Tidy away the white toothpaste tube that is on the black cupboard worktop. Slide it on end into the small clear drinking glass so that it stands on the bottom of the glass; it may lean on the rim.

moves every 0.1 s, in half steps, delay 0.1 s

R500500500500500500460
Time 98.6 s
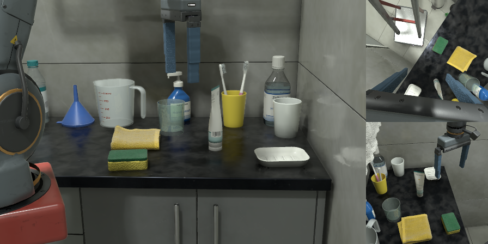C516 R498547507500600501462500592128e454437419

R503500504504494497460
R508502509508486490460
R513504516514480485500
R518506521517478483500
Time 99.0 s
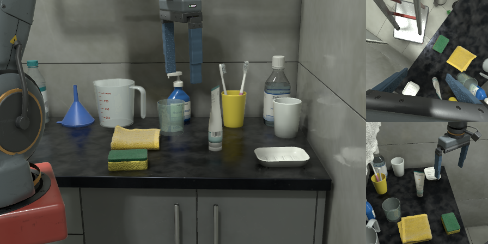C516 R499547508504600505456498590117e454437418

R523508524519476482460
R525508528519474480472
R528508532517474481500
R529512536517476481500
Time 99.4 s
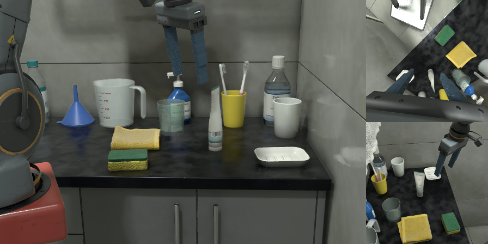C516 R504549514515597519440494580086e452436415

R529512536519476482500
R526514534519476482500
R526512530519476480500
R521512529517474481500
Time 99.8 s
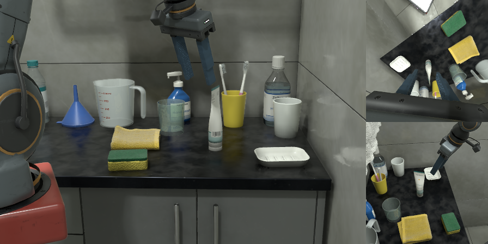C516 R510552521523591535426493567060e452436414

R517510525517474483500
R512508522519474482500
R507504517519476482500
R504502513516480485500
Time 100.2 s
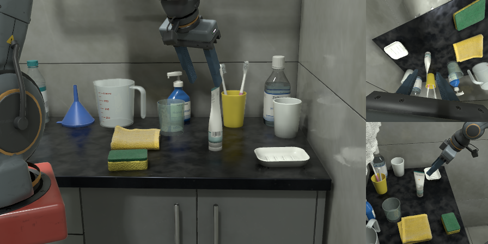C516 R513554526527582551414497551060e453436414

R503502508510486488500
hold
R500500500502498498500
hold
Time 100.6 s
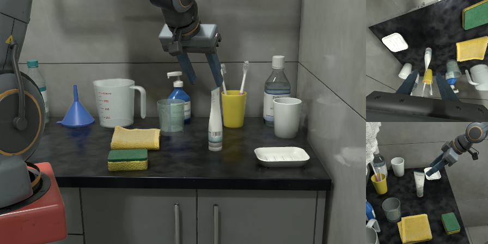C516 R513554528528577558410500543060e453436414

hold
hold
R506514511
R512530522
R519550537500498500500
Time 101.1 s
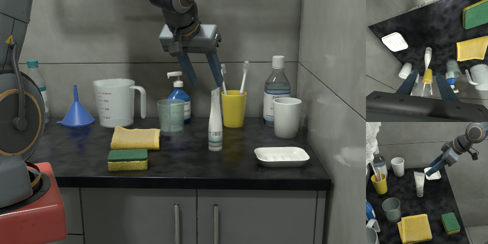C516 R514555528528577558410500543060e454436415

R522558543
R522556545
R517546538
R513534528
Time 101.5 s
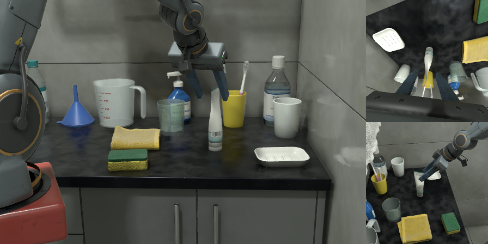C516 R518566537527577558409500542060e461442427

R510524521
R504510511
hold
hold
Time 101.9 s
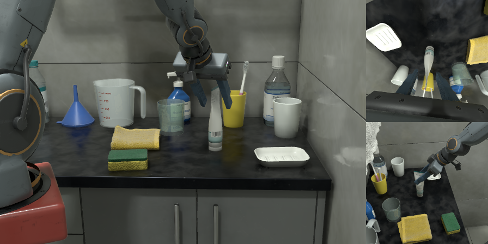C516 R521572542527577558409500542060e464446433

R500500498500498500460
R500500498500498500460
R500500500500500502460
hold
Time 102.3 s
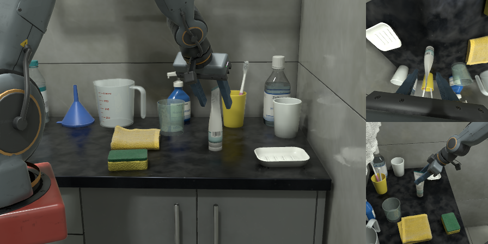C516 R521572541527577558409500542060e464446433

R502500500500500500476
hold
hold
hold
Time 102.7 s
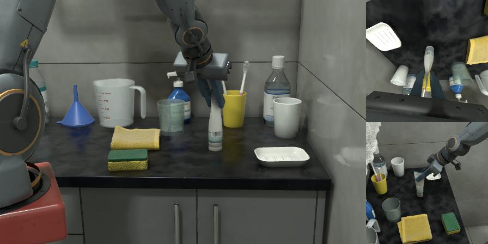C516 R521572542527577558409500542020e464446433

hold
hold
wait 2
R498482500
R498464500
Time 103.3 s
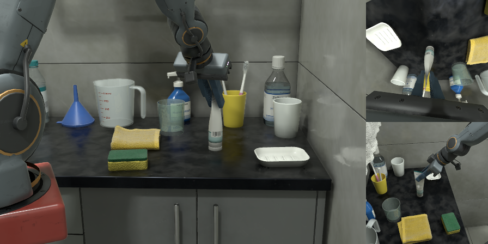C516 R521572541527577558409500542016e464446433

R498442502
R497430507
R492418512
R482410524
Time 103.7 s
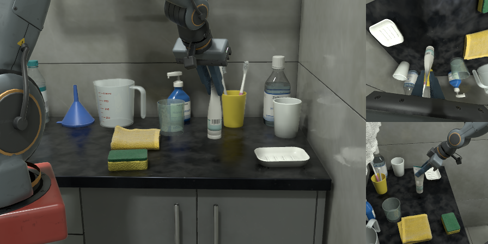C516 R520561542527577558409500542016e461443428

R470412538
R457426554
R449446566
R438466576502500500500
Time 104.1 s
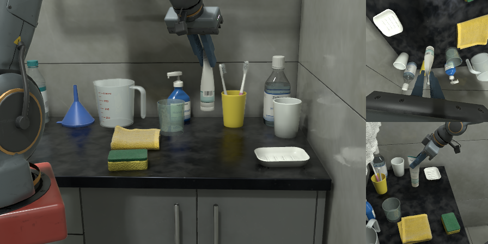C516 R514544549527577558409500542016e456440424

R435482579
R433494581
R435502579
R440510574
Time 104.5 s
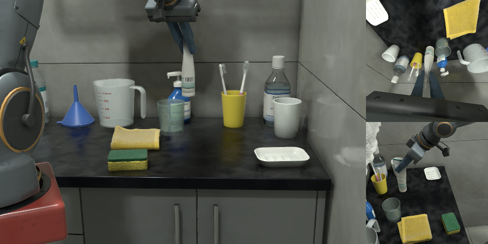C516 R501539566527577558409500542016e452443433

R452516559
R467522540
R483522517
R495512505
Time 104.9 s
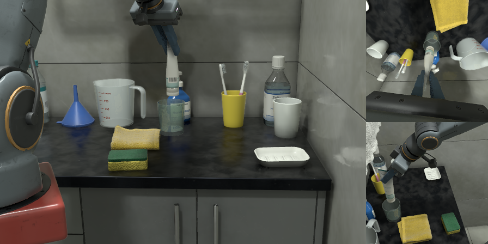C516 R491543579527577558409500542016e450449442

hold
hold
hold
R500514498
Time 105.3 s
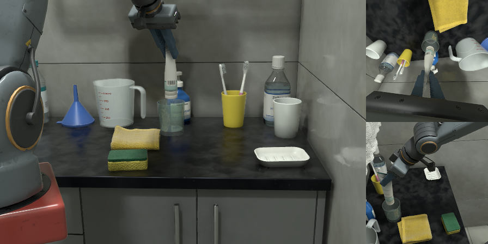C516 R490544579527577558409500542016e450449443

R500534498
R500560498
R500570498
R500574498
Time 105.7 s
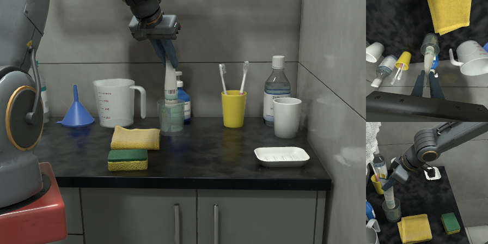C516 R490553579527577558409500542016e450451445

R500566498
R498548498
R498532498
R500520498
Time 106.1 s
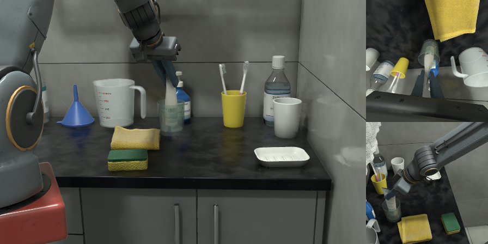C516 R490566579527577558409500542016e452455450

R500516498
R500508498
hold
hold
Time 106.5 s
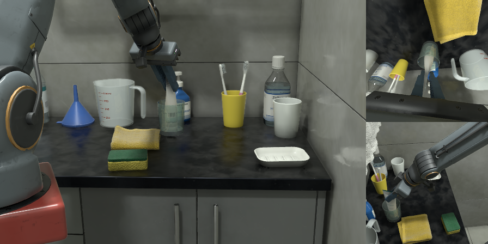C516 R490568579527577558409500542016e452456452

R500502500500500500539
hold
hold
hold
hold
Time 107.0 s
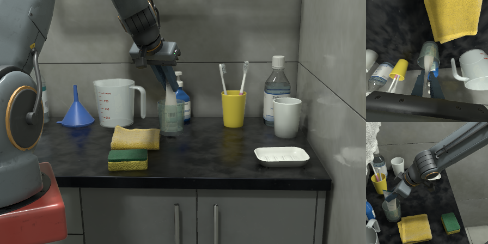C516 R490568579527577558409500542025e452456452

hold
hold
hold
R499490492
R493474481
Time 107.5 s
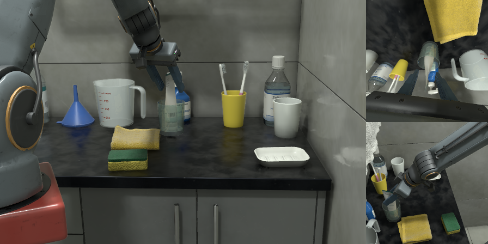C516 R490569579527577558409500542055e452456452

R483452464
R477434451
R473424442
R473422440
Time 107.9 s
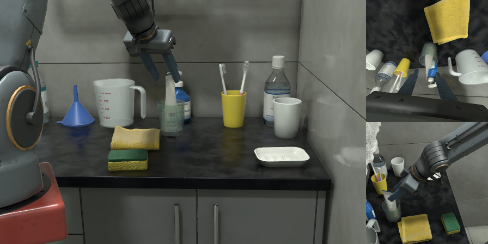C516 R486558571527576559409500542055e449449444

R477436449
R483452464
R490474479
hold
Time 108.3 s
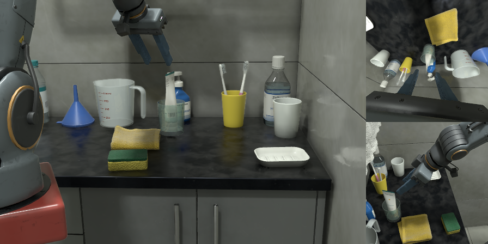C516 R482545561527576559409500542055e446441430

R500498498
hold
hold
hold
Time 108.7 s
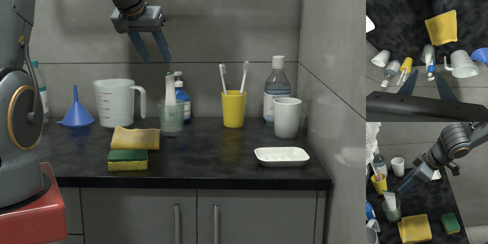C516 R481545561527577558409500542055e445440428

hold
hold
hold
hold
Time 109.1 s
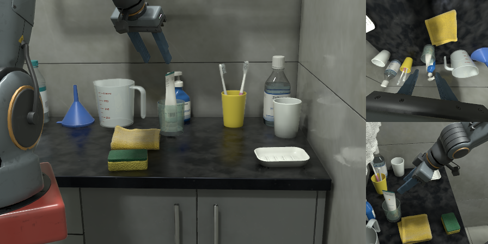C516 R481545561527577558409500542055e445440428

done
